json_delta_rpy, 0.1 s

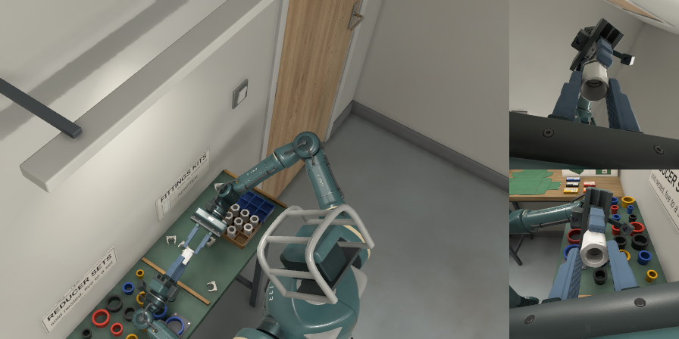R 445 -16 217, 0 94 -34, 97 8 21, 30. L 445 30 199, 0 -94 33, 16 33 93, 29. Base. Camera -111 683 1764, 29 -55 -78, -83 -55 8

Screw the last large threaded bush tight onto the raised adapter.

{"right": {"grip": 0.23}, "left": {"grip": 0.22}}
